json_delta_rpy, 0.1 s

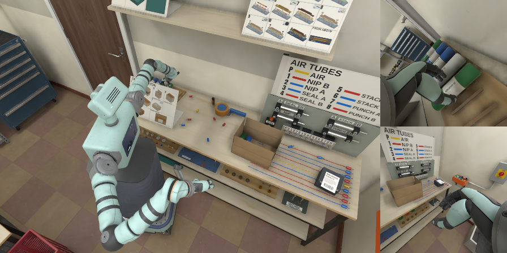R 497 -232 430, 0 57 -82, 100 0 0, 32, tips 13 17 105, 18 62 106, 4 62 105. L 74 778 66, 6 -3 -100, 92 -40 7, 47, tips 12 -9 104, 18 -69 105, 3 -69 105. Base. Camera 539 -660 1323, -12 63 -77, 99 15 -4

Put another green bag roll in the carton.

{"left": {"position": {"x": -0.8, "y": -0.3, "z": -10.3}}}
